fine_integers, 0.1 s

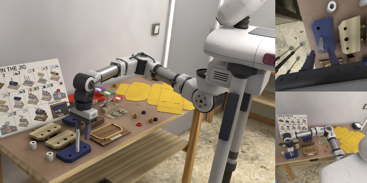R 632 316 908, -1 0 -100, 100 -10 -1, 39. Base. Camera -57 1175 1547, 44 -82 -37, -86 -50 9
63223,31566,90837,-23226,-21056,54,3900,0,0,0

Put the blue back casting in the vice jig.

63805,33364,90894,-23237,-21062,20,3900,-3,2,0
